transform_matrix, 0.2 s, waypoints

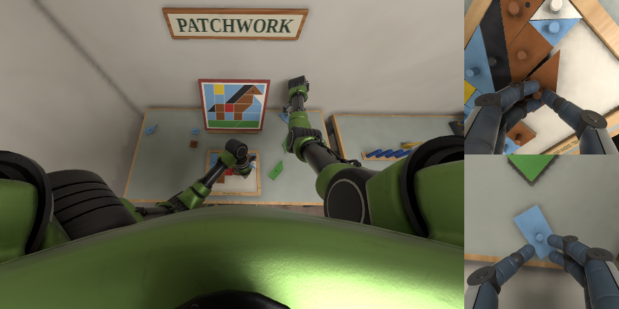R 674 -381 863, -4 13 -99, -25 96 13, 15, tips 0 -17 146, 12 16 147, -12 16 146. L 308 -54 848, 9 7 -99, -82 -57 -12, 0, tips 0 8 145, 12 -11 146, -12 -6 145. Base. Head -2 69. Camera 90 -4 1674, 36 -1 -93, -4 -100 0
right matrix: -0.966 -0.255 -0.037 0.674 -0.257 0.958 0.125 -0.381 0.003 0.130 -0.991 0.863; gripper: 0.015; thumb: 0.000 -0.017 0.146; index: 0.012 0.016 0.147; middle: -0.012 0.016 0.146
left matrix: 0.570 -0.817 0.092 0.308 -0.822 -0.565 0.072 -0.054 -0.007 -0.116 -0.993 0.848; gripper: 0.000; thumb: 0.000 0.008 0.145; index: 0.012 -0.011 0.146; middle: -0.012 -0.006 0.145
base: 0.000 0.000 0.000
head: -0.037 1.199

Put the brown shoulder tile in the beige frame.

right matrix: -0.967 -0.254 -0.032 0.676 -0.256 0.959 0.121 -0.383 0.000 0.126 -0.992 0.854; index: 0.012 0.015 0.147; middle: -0.012 0.015 0.146
left matrix: 0.570 -0.817 0.092 0.308 -0.822 -0.566 0.071 -0.054 -0.006 -0.116 -0.993 0.848; thumb: 0.000 0.005 0.143; index: 0.012 -0.004 0.144
